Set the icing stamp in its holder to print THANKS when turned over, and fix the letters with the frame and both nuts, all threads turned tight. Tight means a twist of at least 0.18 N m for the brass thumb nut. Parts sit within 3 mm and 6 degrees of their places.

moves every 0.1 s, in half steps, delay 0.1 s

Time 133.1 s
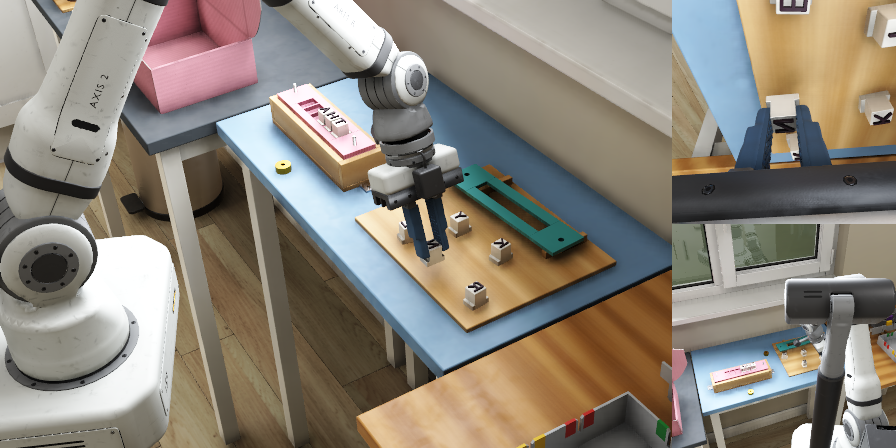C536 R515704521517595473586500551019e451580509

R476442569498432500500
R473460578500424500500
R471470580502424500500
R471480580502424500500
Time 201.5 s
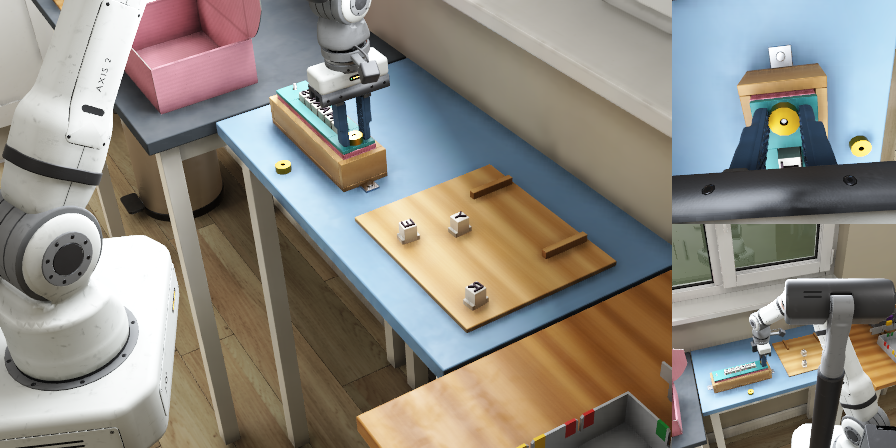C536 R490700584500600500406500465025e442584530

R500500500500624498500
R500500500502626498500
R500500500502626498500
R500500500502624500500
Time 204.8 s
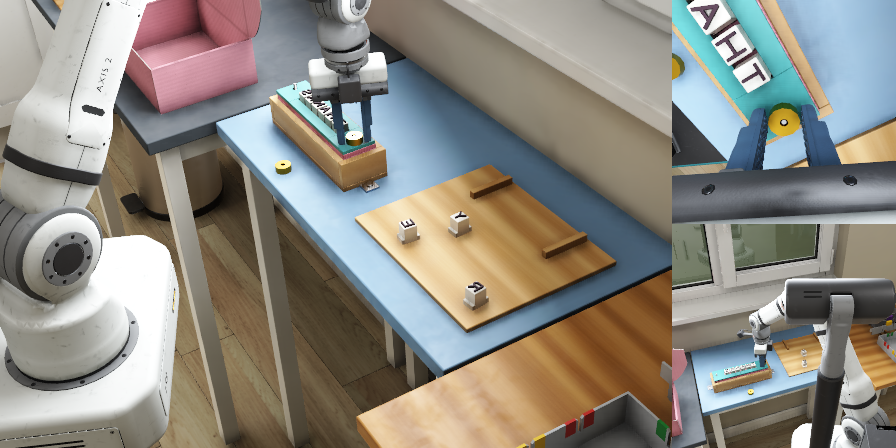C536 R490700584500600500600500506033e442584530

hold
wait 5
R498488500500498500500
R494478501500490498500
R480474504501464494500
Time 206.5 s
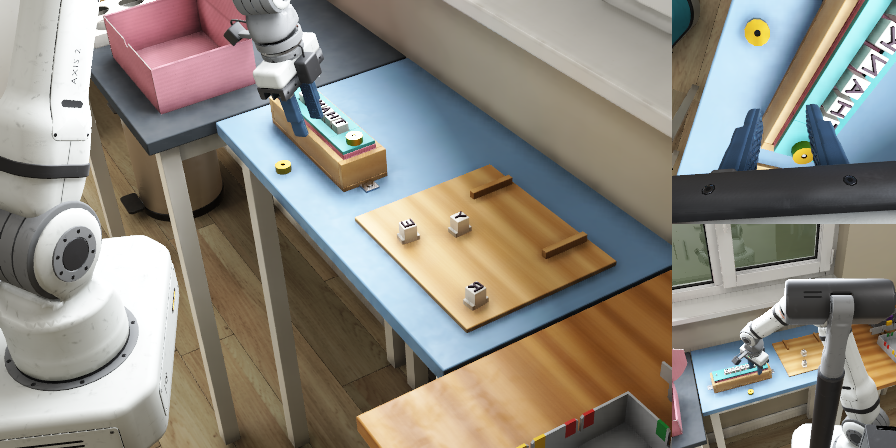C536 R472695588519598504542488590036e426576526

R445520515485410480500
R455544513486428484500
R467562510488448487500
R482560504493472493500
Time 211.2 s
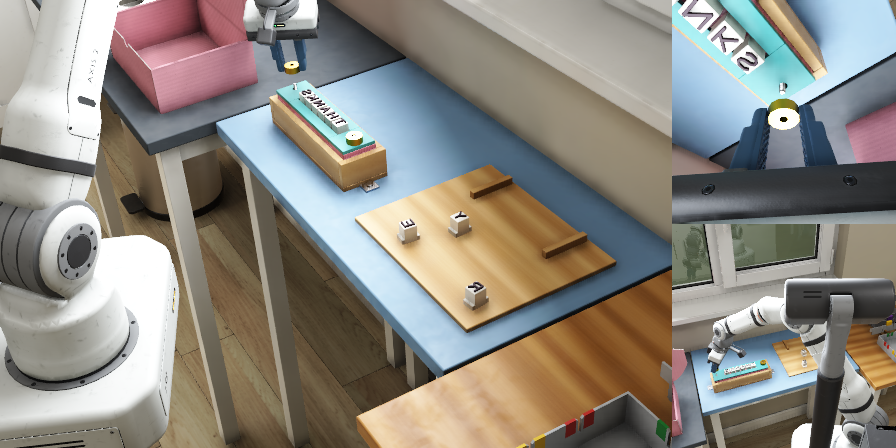C536 R465691630503595532400500507025e430585540

R500498500500500500500
hold
R500504500
R500514498498500500500
R500522498
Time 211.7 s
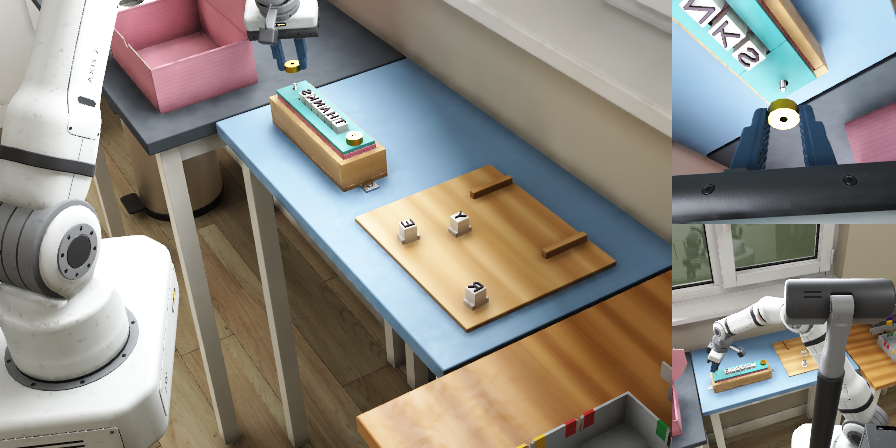C536 R465691630503595533400500507025e430586540

R500524498
R500520500
R500516500
R500512500
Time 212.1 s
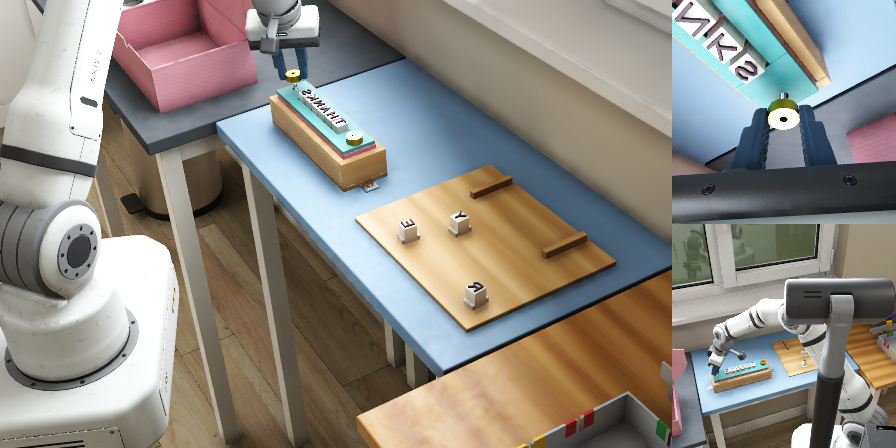C536 R465696630503595532400500507025e431587542

R500510500
R500508500
R500508500
R500506498
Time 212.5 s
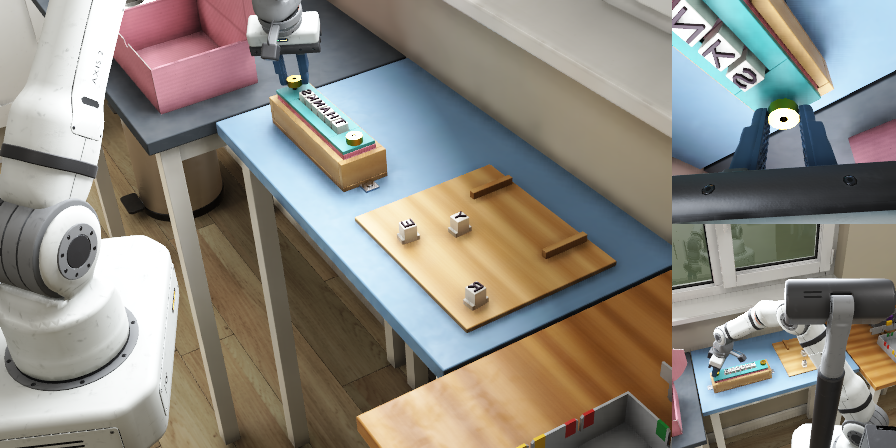C536 R465698630503595532400500507025e431588543

hold
R500500500
hold
hold
R500500500500500500510
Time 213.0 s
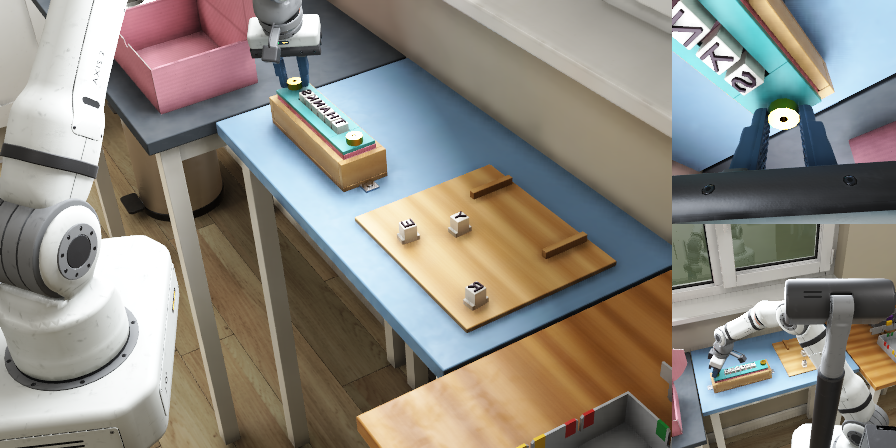C536 R465699630502595532400500507025e432588543

R500500500500500500507
hold
hold
R498500500498486498500
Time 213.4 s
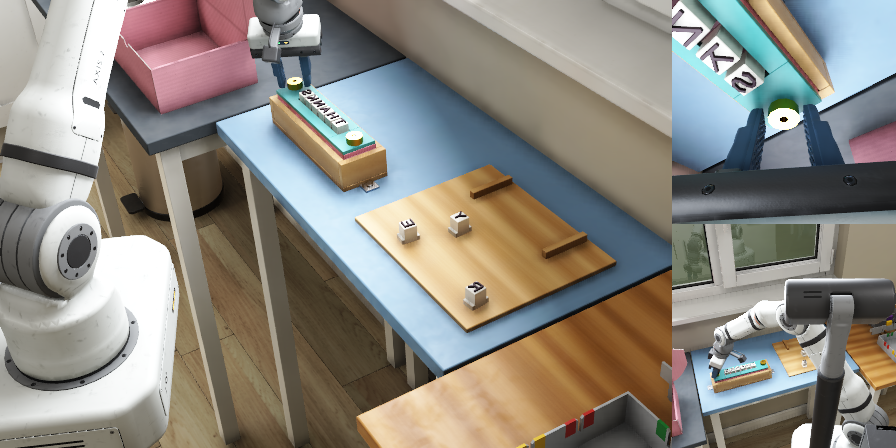C536 R465699630502595531400500507032e432588544

R498500498494450499500
R500502498488412497500
R502502498485388496500
R500502498485380494500
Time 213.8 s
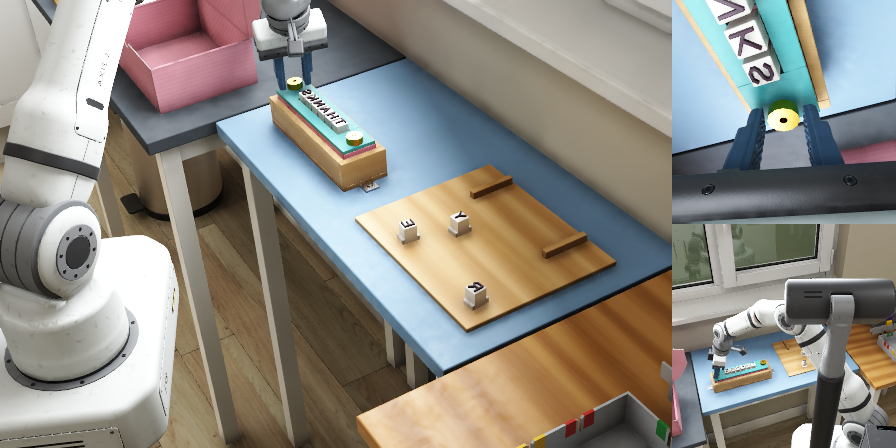C536 R465699629492596525406501467032e434590545

R498500496487376492500
R500500496490374487500
R500500498494374487500
R500500498496374484500
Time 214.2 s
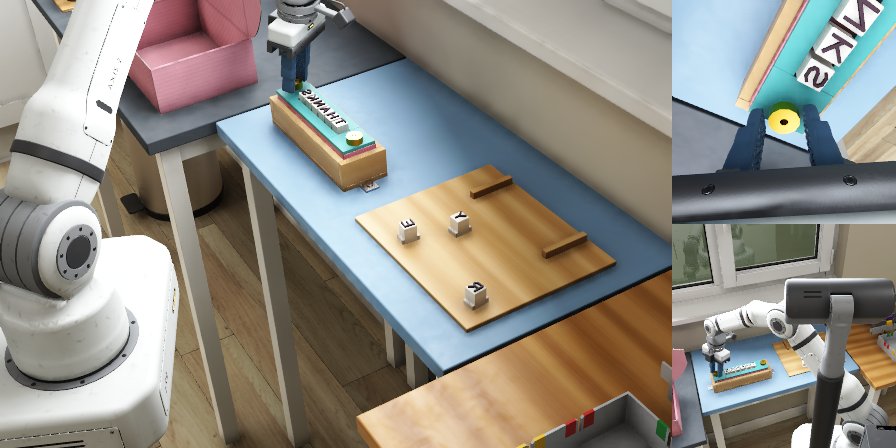C536 R465699629485599506464501407032e437597551

R502502498498376484500
R502500500502376484500
R500498500506374485500
R500498500509380489485
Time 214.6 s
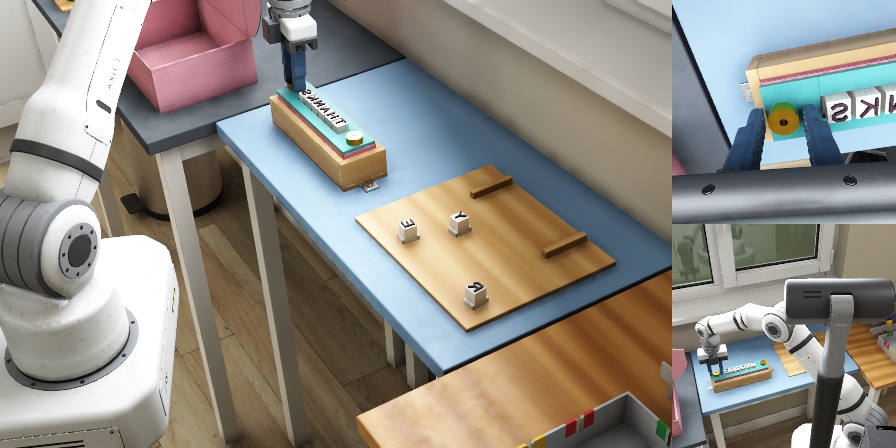C536 R465699629495600497548500412032e435599554

R500500500505418493500
R500502502502464498500
hold
R500502500502506500500
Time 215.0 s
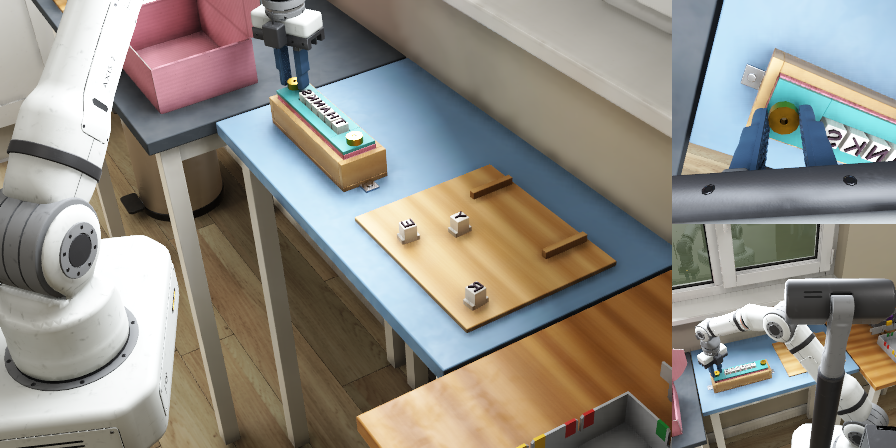C536 R465699629500600500583500445025e433597553

R500502500502542500500
R500502500500586500490
R500502500500614500500
R500502500502622500500
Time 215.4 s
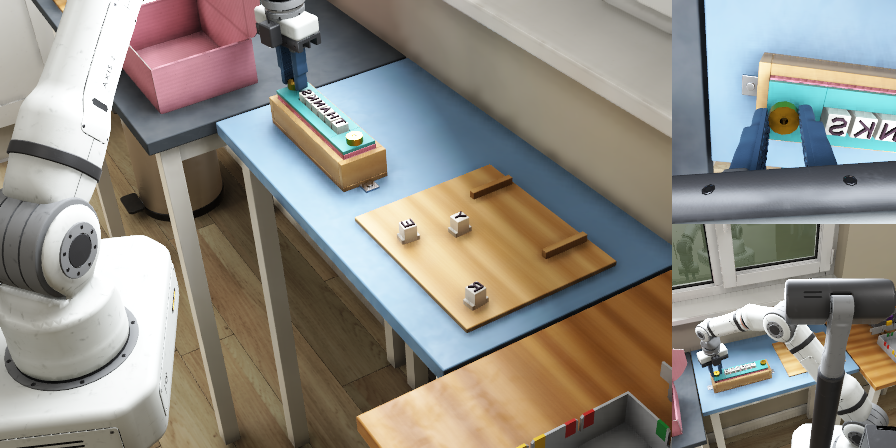C536 R465699629500600500557500418024e433597553

R500502500502622500500
R500502500502620500500
R500502500502620500500
R500502500502620500500
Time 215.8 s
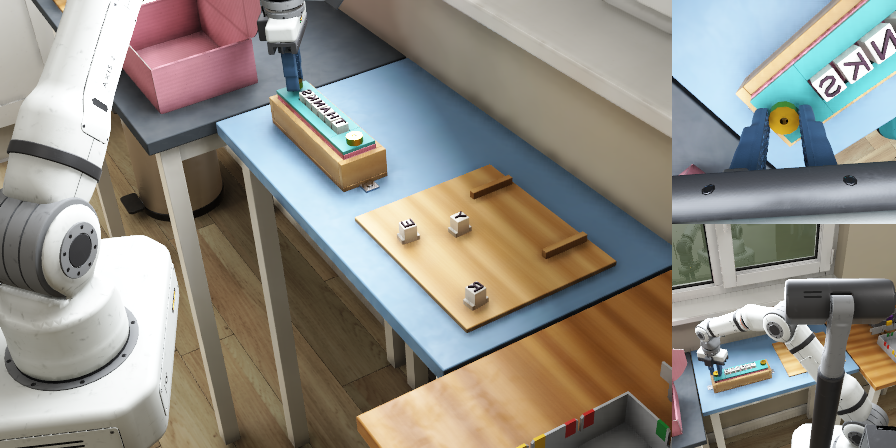C536 R465699629500600500478500402024e433597553

R500502500502620500500
R500502500502622500500
R500502500502622500500
R500502500502620500500
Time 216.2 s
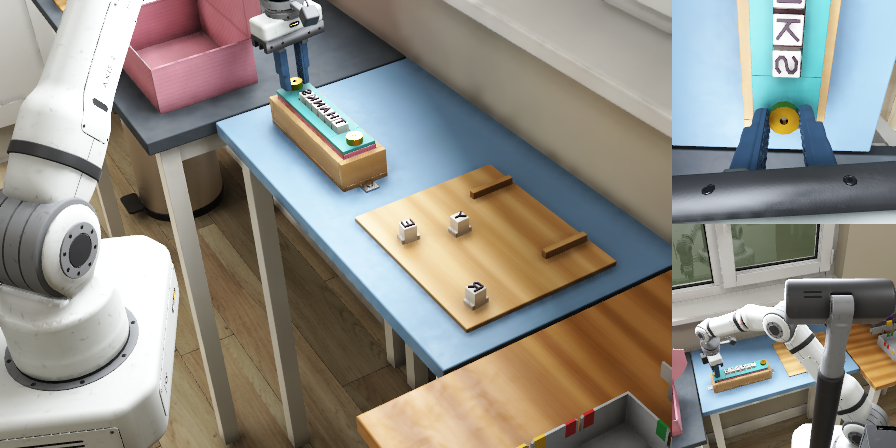C536 R465699629500600500413500451024e433597553

R500502500502620500500
R500502500502620500500
R500502500502620500500
R500502500500620500500
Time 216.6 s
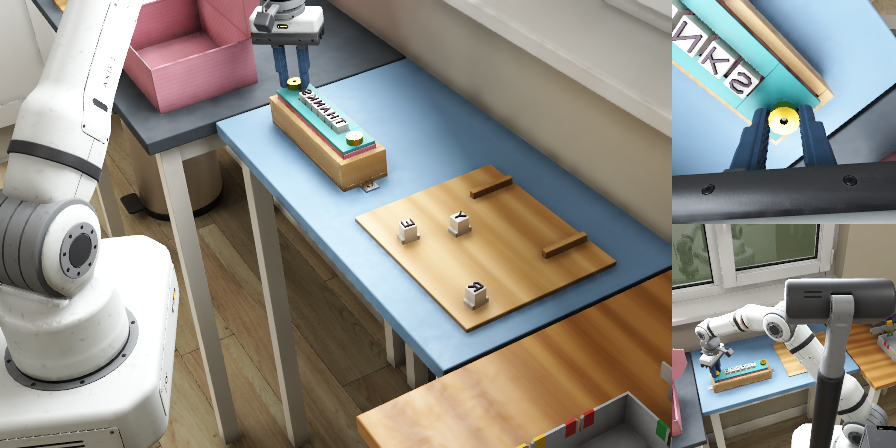C536 R465699629500600500405500531024e433597553

R500502500500620500500
R500502500502620500500
R500502500502620500500
R500502500502616500500
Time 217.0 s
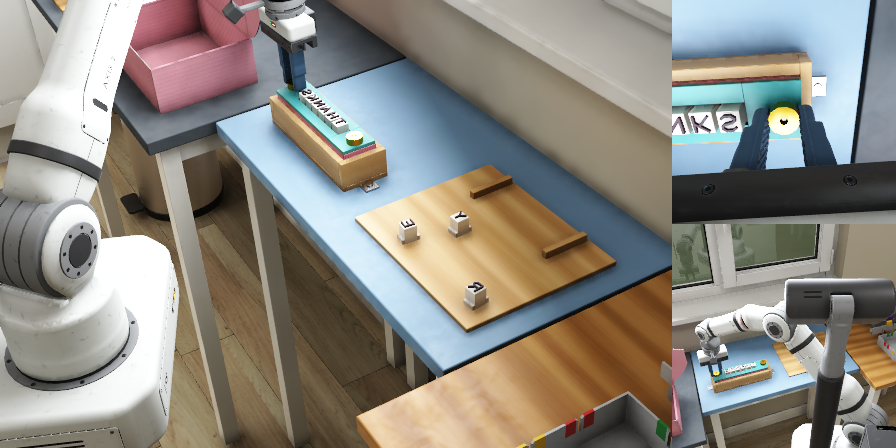C536 R465699629500600500459500591024e433597553

R500502500500578500500
R500502500500534500500
hold
hold
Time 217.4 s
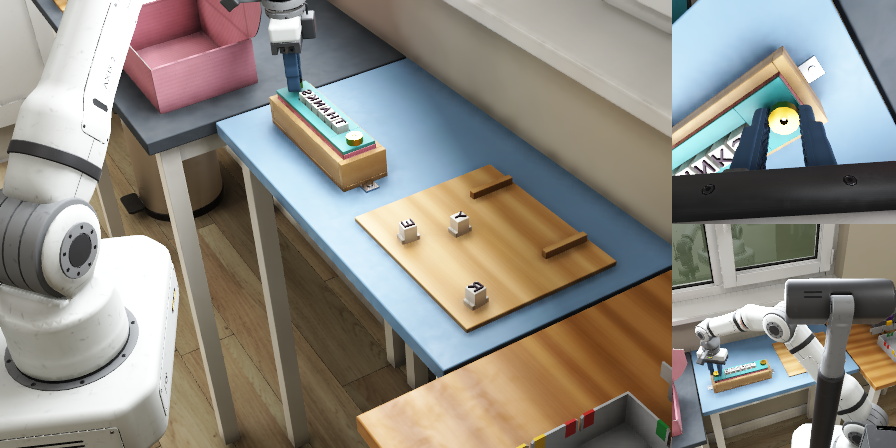C536 R465699629500600500503500600024e433598553

R500502500500500500510
R500502500500500500507
hold
hold
R500500500500494500500
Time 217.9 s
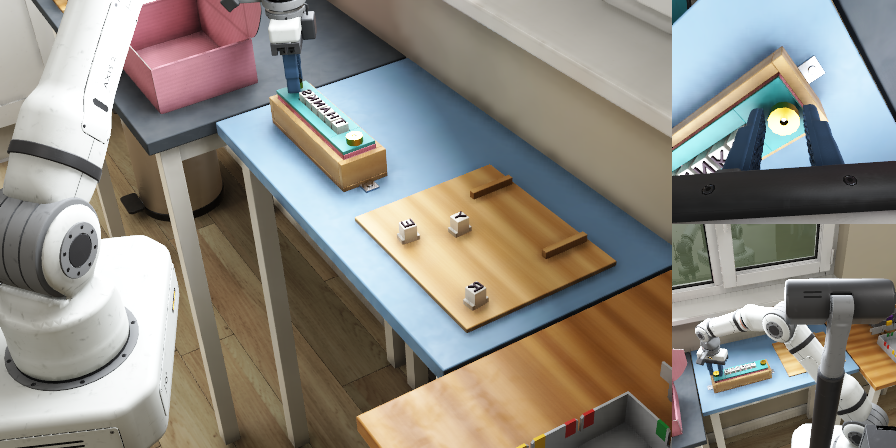C536 R465700629500600499504501600031e433598554

R500498500500458500500
R500500500500416500500
R500500500500390500500
R500500500500384500500
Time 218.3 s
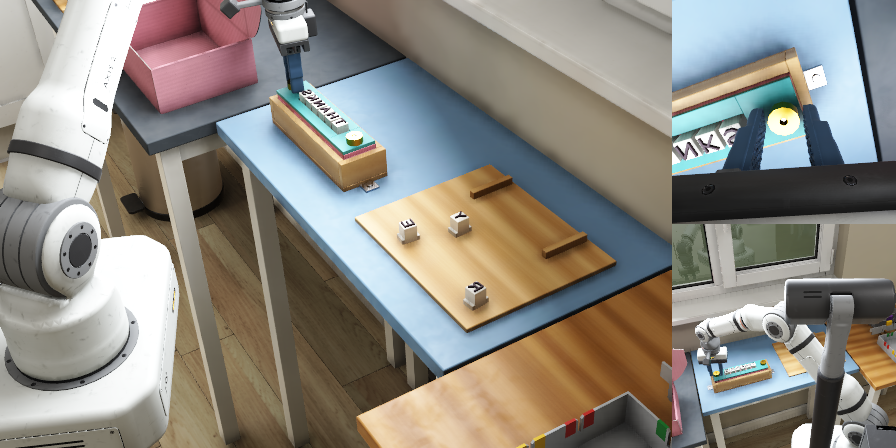C536 R465700629500600500467500594031e433598553

R500498500500382500500
R500500500498382500500
R500500500498384500500
R500500500498384500500
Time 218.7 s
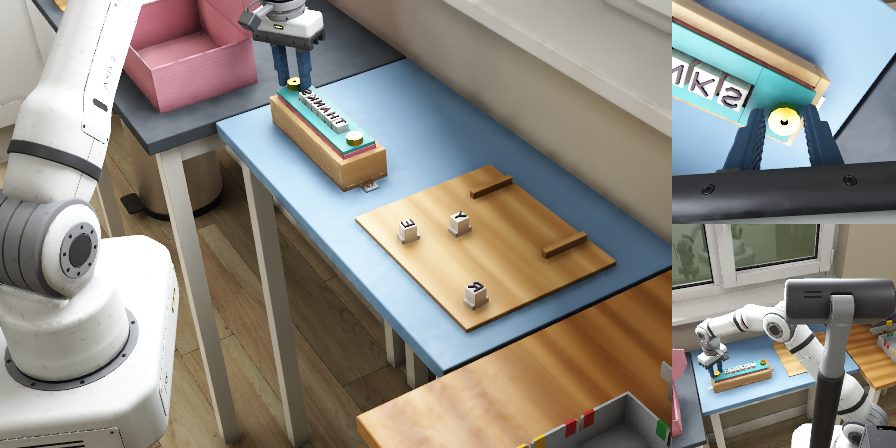C536 R465700629500600500409500541031e433597553

R500500500500382500500
R500500500500382500500
R500500500500382500500
R500500500498384500500
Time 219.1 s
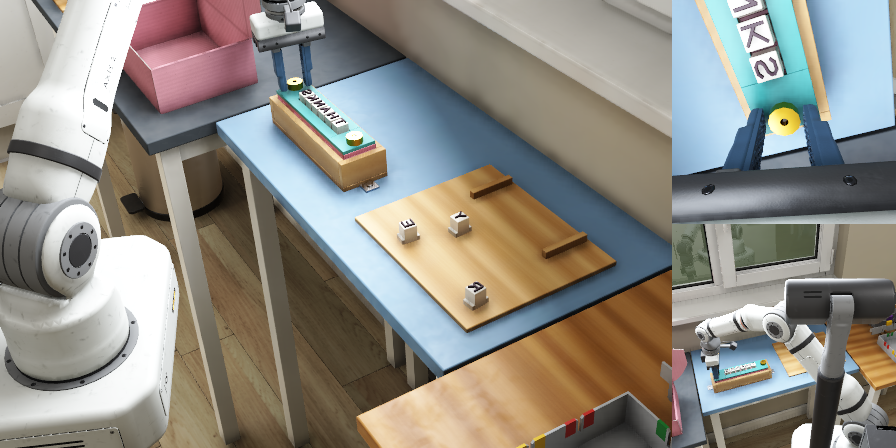C536 R465700629500600500408500462031e433598553

R500500500498384500500
R500500500500382500500
R500500500500382500500
R500498498500382500500
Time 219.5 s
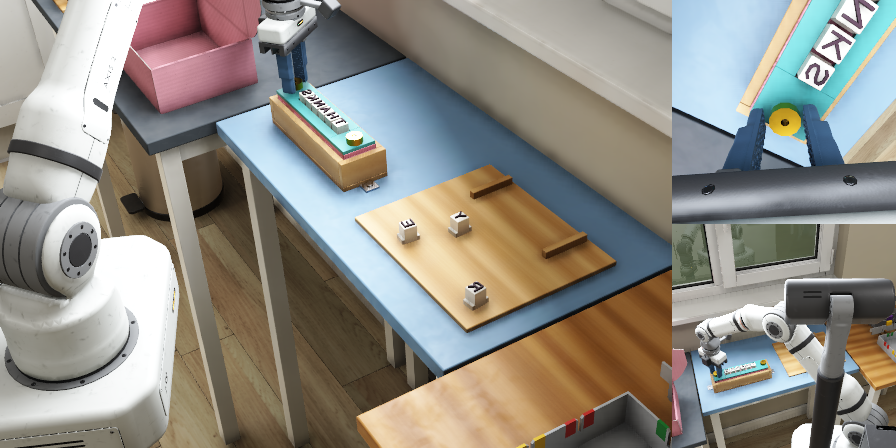C536 R465700629500600500465500406031e433598554

R500500500500382500500
R500500500500388500485
R500500500500424500500
hold
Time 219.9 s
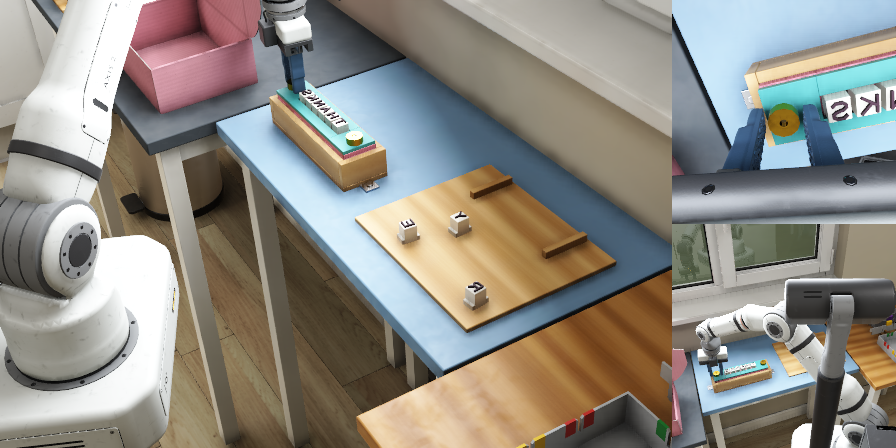C536 R465700629500600500541500409030e433597553

R500500500500494500500
R500500500500504500500
R500500500500540500500
R500500500500584500500
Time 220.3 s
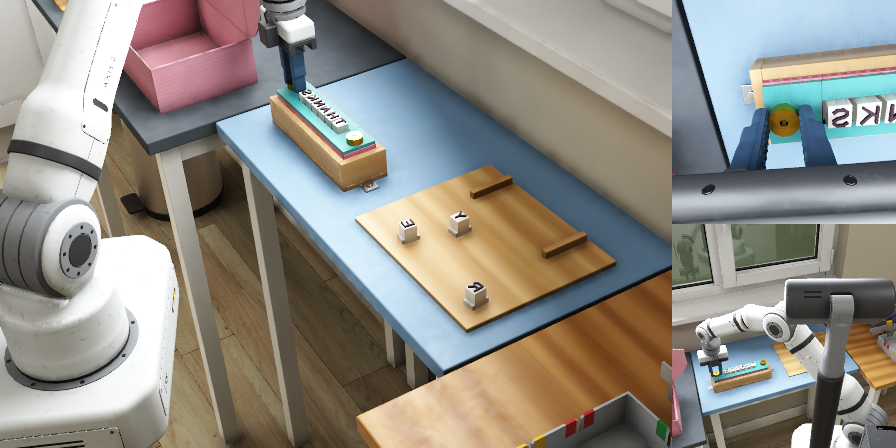C536 R465700629500600500544500410024e433598553

R500500500500612500500
R500500500502616500500
R500500500502616500500
R500500500500618500500
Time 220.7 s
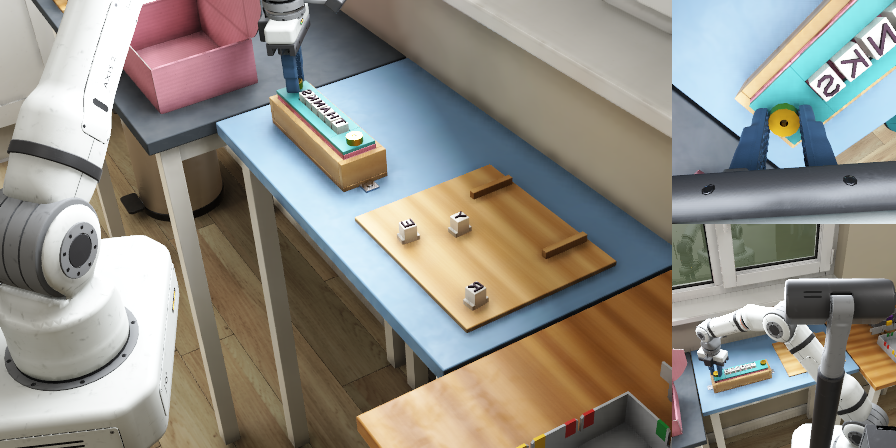C536 R465700629500600500472500404024e433597553

R500500500500618500500
R500500500502618498500
R500500500502616498500
R500500502502616500500
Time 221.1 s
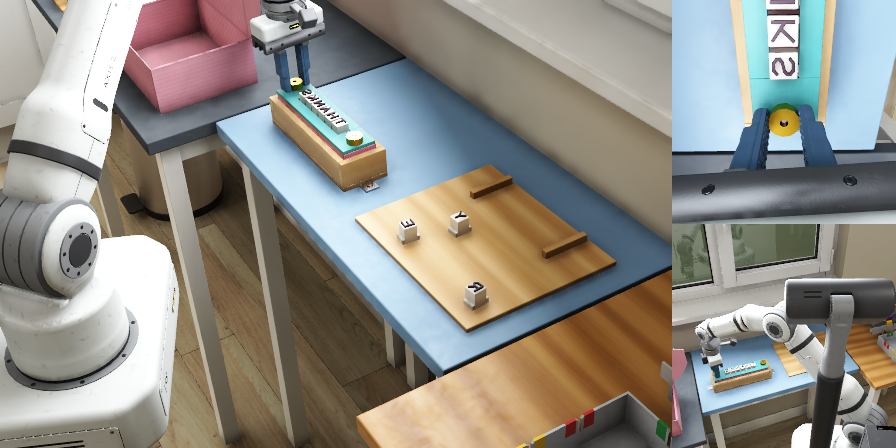C536 R465700629500600500411500455024e433598553

R500500502502618500500
R500500502502618500500
R500500502502618498500
R500500500502618498500
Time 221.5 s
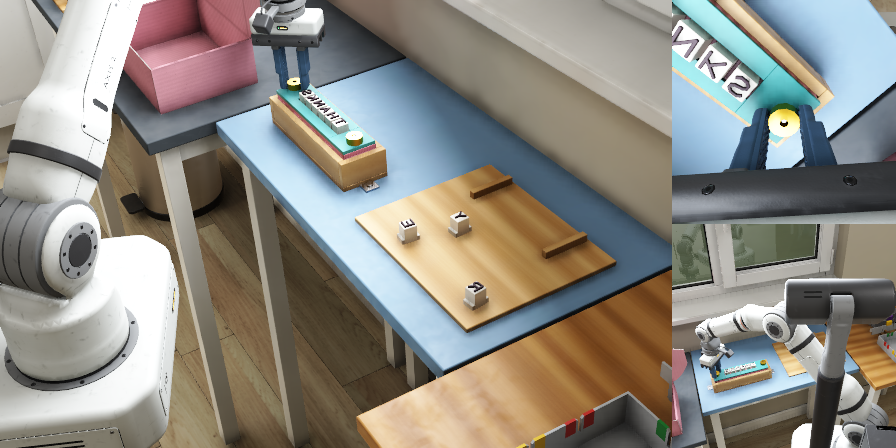C536 R465700629500600500406500534024e433598554

R500500500502618500500
R500500500500616500500
R502500500500616500500
R502500500502612500500
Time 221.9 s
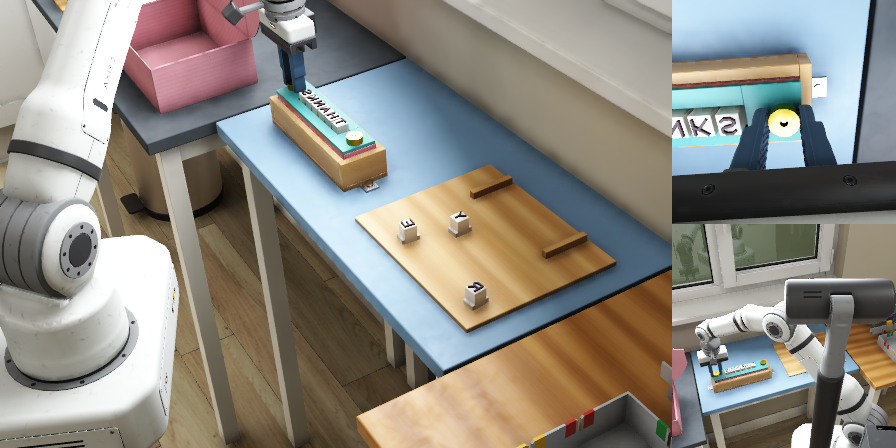C536 R465700629500600500460500592024e433598554

R502500500502578500500
hold
hold
R502500500500500500500
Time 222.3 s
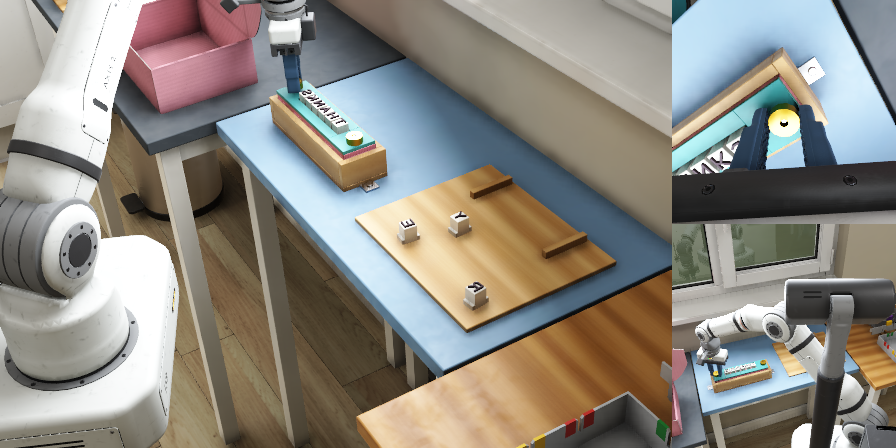C536 R465700629500600500503500600024e433598554

hold
hold
R502500500500500500510
R502500500500500500507
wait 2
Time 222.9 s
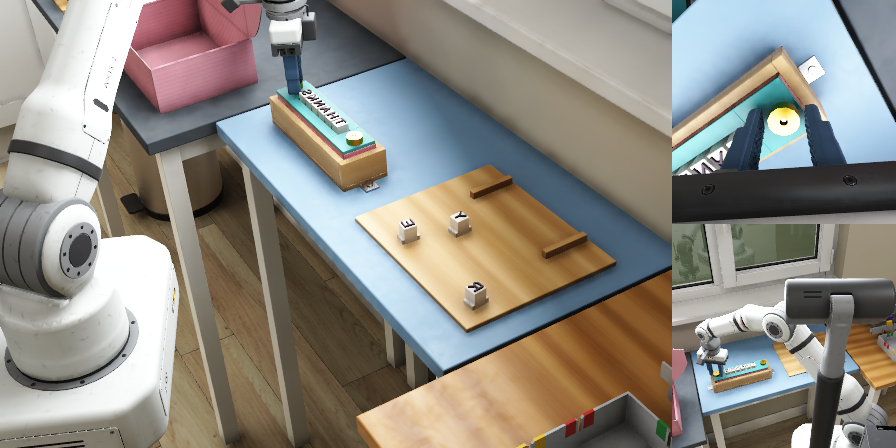C536 R465700629499600500504500600031e433598554

R498500500500478500500
R500500500500436500500
R500498500500400500500
R500498500500386500500
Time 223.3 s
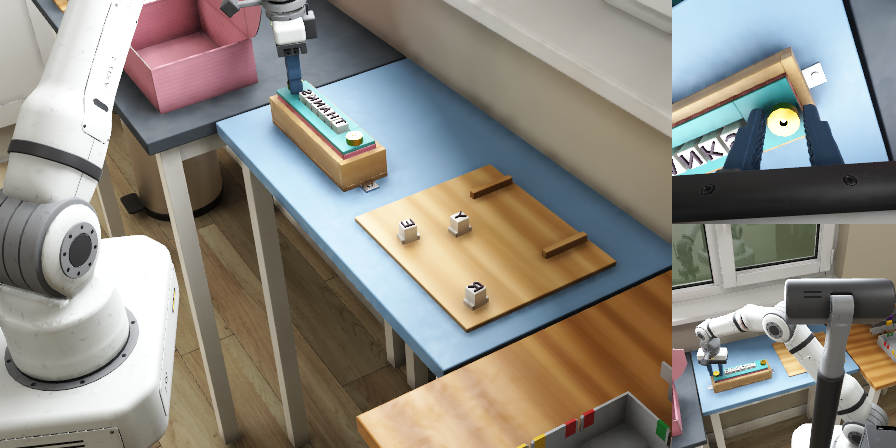C536 R465700629500600500476500597031e433598554

R500498500500384500500
R500500500498382500500
R500500500498382498500
R500500500500382500500
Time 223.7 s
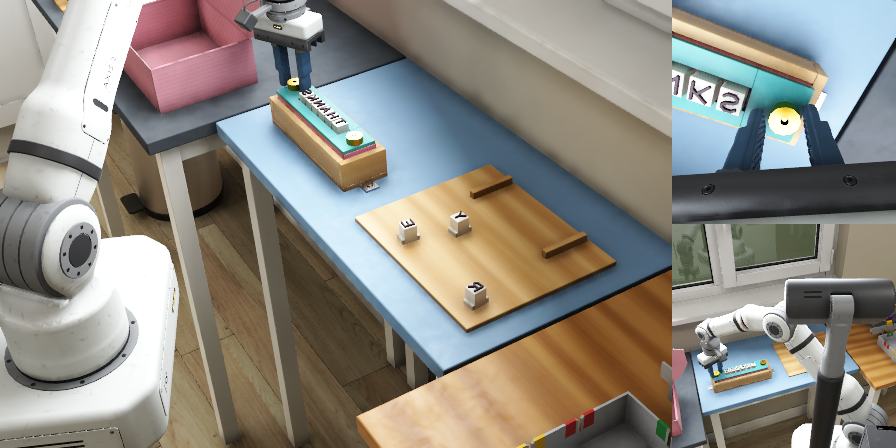C536 R465700629500600500413500550031e433598554

R500498498500382500500
R500498498498382500500
R498500500498384498500
R498500502500384500500
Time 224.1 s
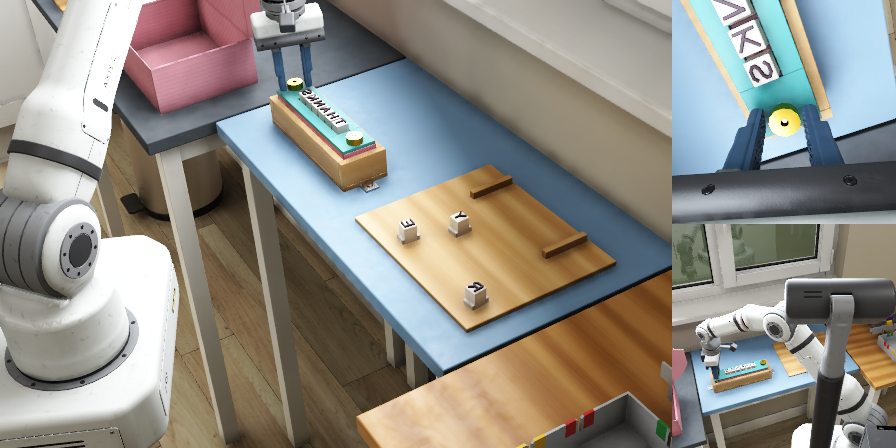C536 R465700629500600500404500471031e433597553

R500500500500382500500
R502498500498382500500
R500498500498382500500
R500498500500384500500
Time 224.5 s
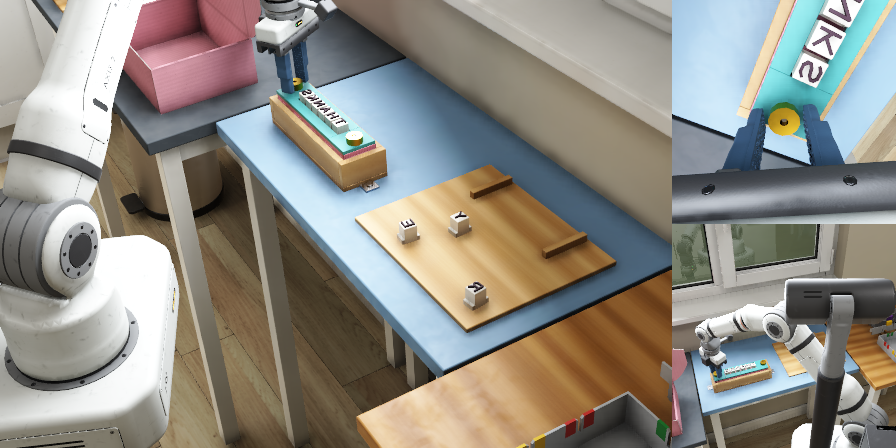C536 R465700629500600500456500410031e433597553

R500500498500384500500
R500500500500382500500
R500500500498402500485
R500498500500446500500
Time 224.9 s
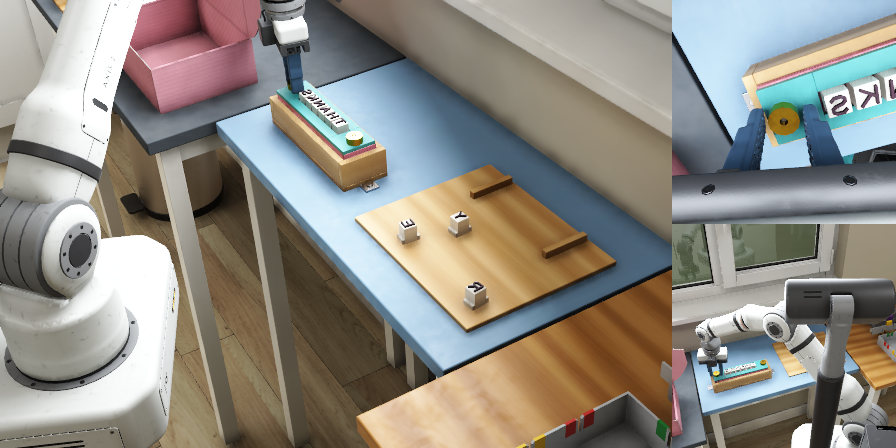C536 R465700629500600500534500406031e433597553

R500498500500482500500
hold
R500500500500522500500
R500500500500564500500
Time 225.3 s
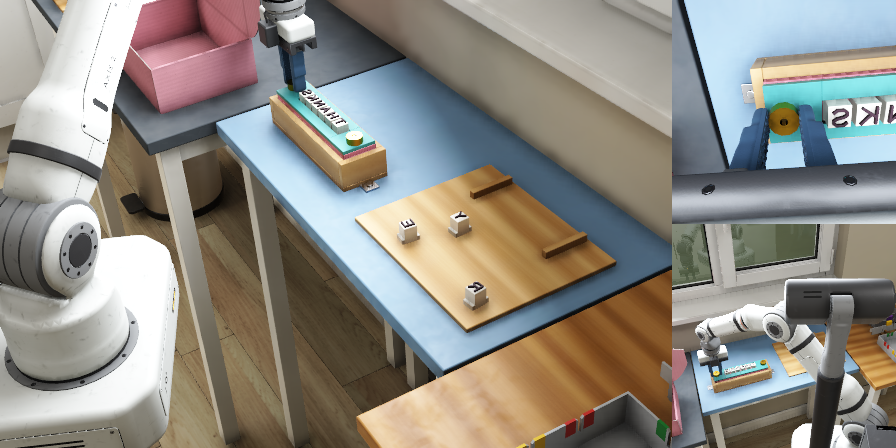C536 R465700629500600500547500412025e433597553

R500500500502600500500
R500500500502614500500
R500500500502618500500
R500500500500618500500
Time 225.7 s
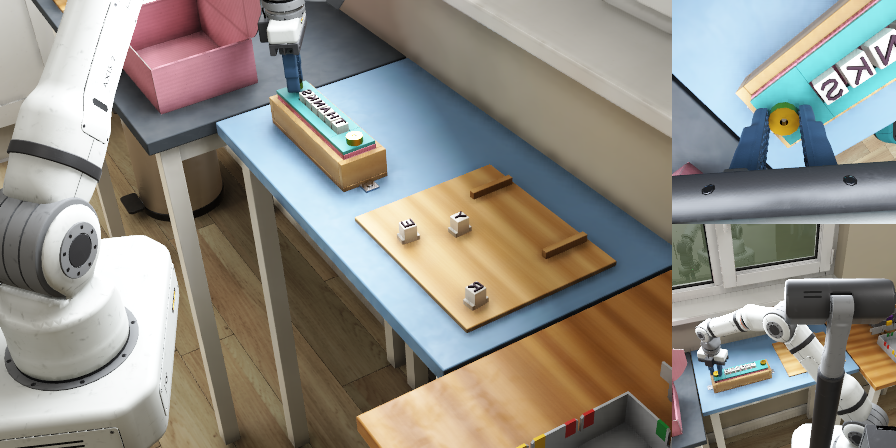C536 R465700629500600500482500402024e433597553

R500500500502618500500
R500500500502616500500
R500500500502618500500
R500500500500618500500
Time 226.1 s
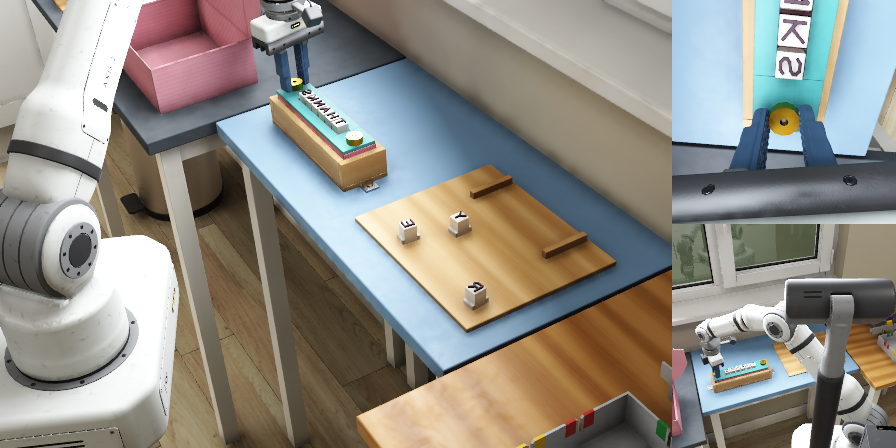C536 R465700629500600500416500446024e433597553

R500500500502618500500
R500500500502616498500
R500500500502618498500
R500500500500618500500
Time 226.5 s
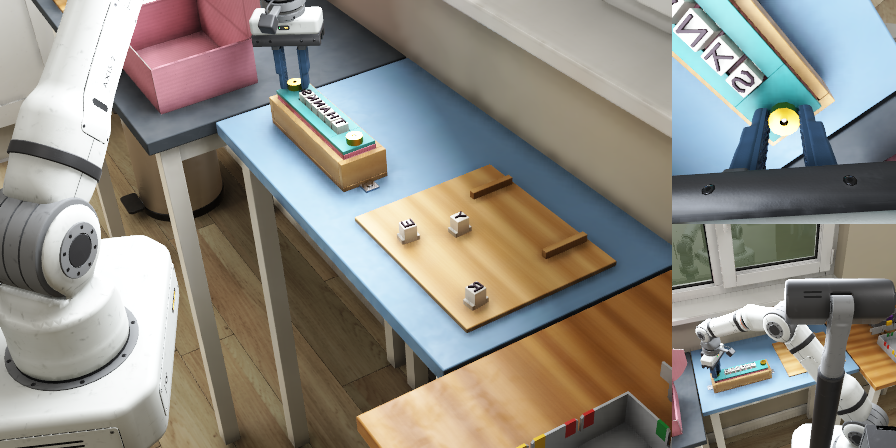C536 R465700629500600500403500524024e433597553

R500500500500618500500
R500500500500616500500
R500500500502618500500
R500500500502618500500
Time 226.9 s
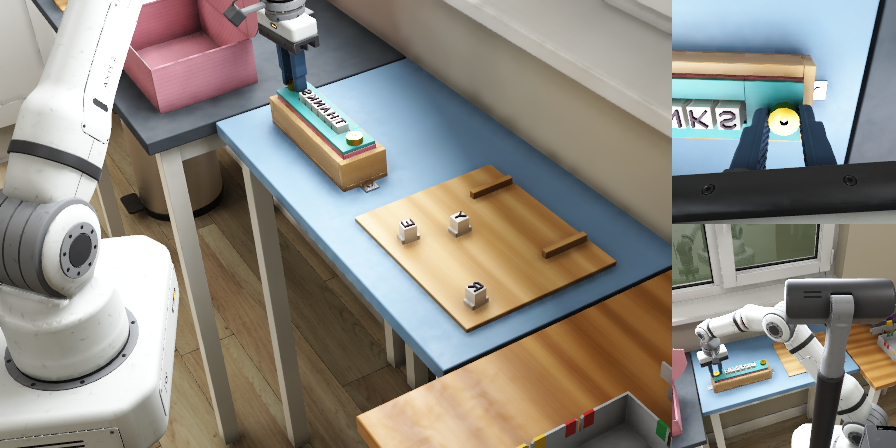C536 R465700629500600499451500587024e433598554

R500500500502598500500
R500500500502554500500
hold
R500500500500502500500
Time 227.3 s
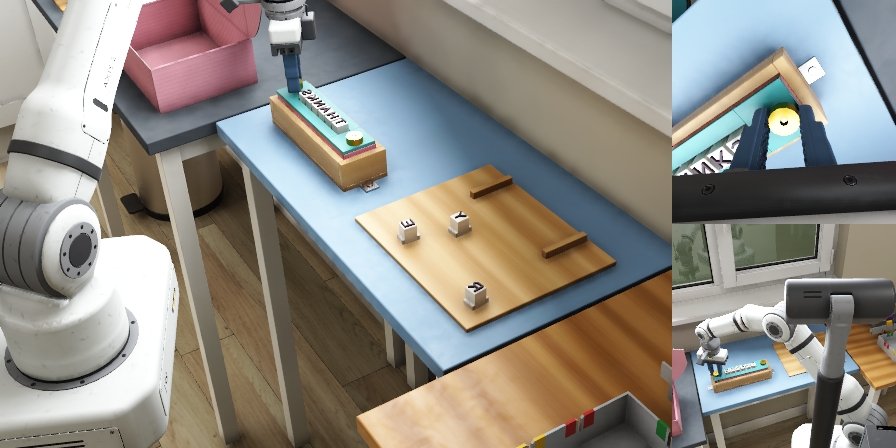C536 R465700629500600500503500600024e433598554

hold
hold
R500500500500500500510
R500500500500500500507
hold
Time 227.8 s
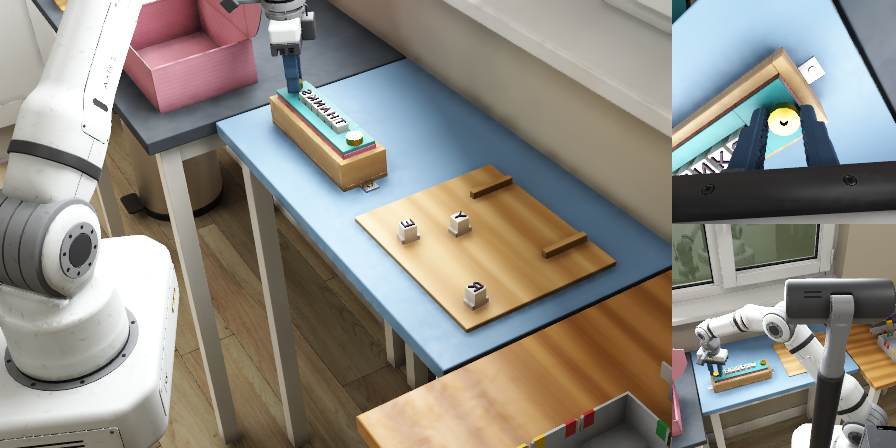C536 R465700629500600500504500600031e433598554

hold
R500500500500494500500
R500498500500458500500
R500498500500416500500
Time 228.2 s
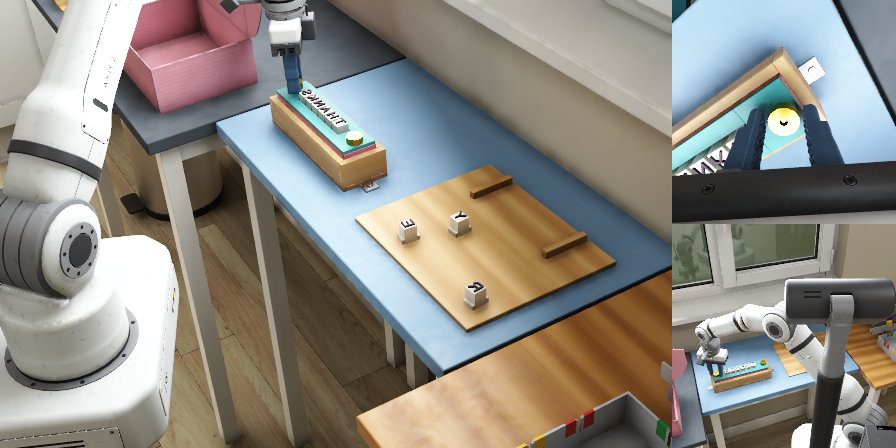C536 R465700629500600500500500600031e433598554

R500498500500390500500
R500500500498384500500
R500500500498384500500
R500500500498382500500
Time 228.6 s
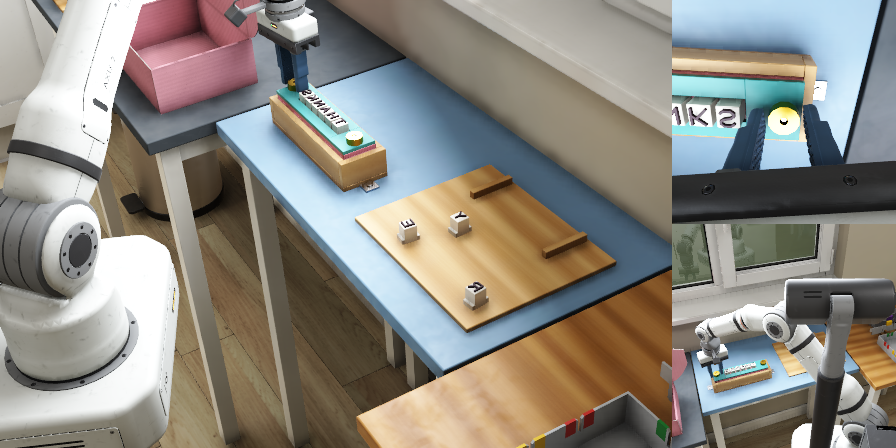C536 R465700629500600500432500574031e433597553

R500500500500382500500
R500500500500382500500
R500500500500384500500
R500498500498384500500
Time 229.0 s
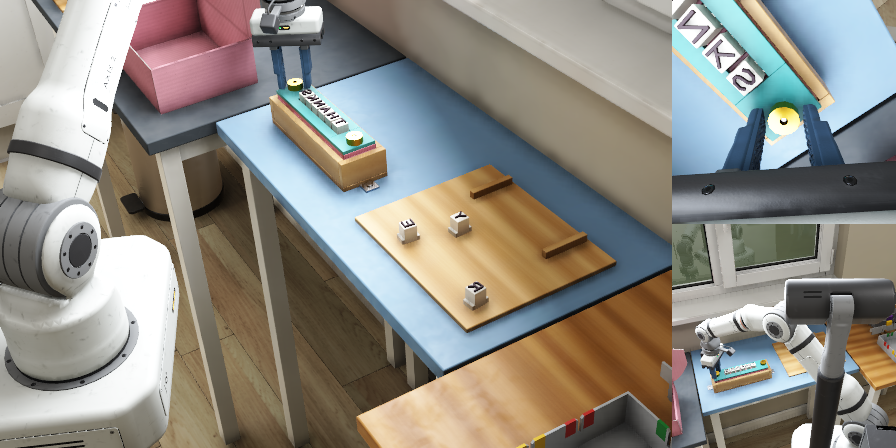C536 R465700629500600500400500501031e433597553

R500498500498382500500
R500500500500382500500
R500500498500382500500
R500498498500384500500
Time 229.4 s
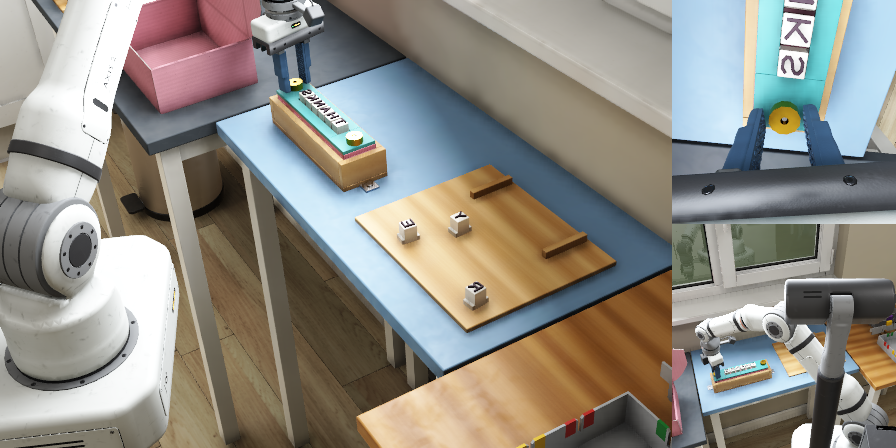C536 R465700629500600500430500428031e433598553

R500498500500382498500
R500500500500382498500
R500500500498382500500
R500498500498388500485
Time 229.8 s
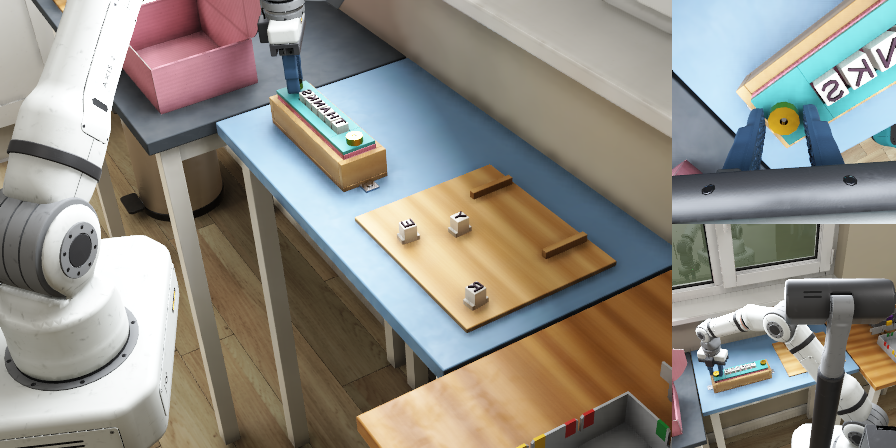C536 R465700629500600500505500400031e433597553

R500500500500424500500
R500500500500466500500
hold
R500500500500506500500
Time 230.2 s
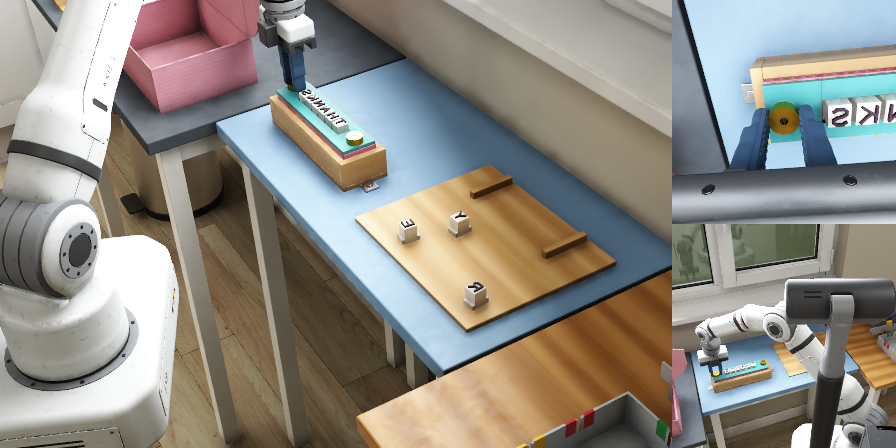C536 R465700629500600500548500412025e433597553

R500500500500542500500
R500500500500584500500
R500500500502610500500
R500500500502616500500
